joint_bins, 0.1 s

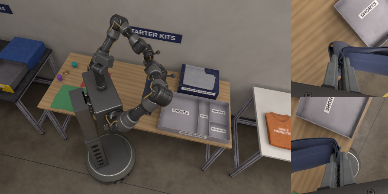R joints 144 15 -109 111 -68 35 7, 457 -102 506, 21 -1 -98, 0 -100 1, 4. L joints 144 15 -109 111 -68 35 7, 458 100 507, 21 0 -98, 0 -100 0, 7. Torso joints 822. Base. Camera -67 -870 1681, 27 52 -81, 92 -39 5

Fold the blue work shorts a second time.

128 128 128 128 128 128 128 0 128 128 128 128 128 128 128 10 128 128 128 128
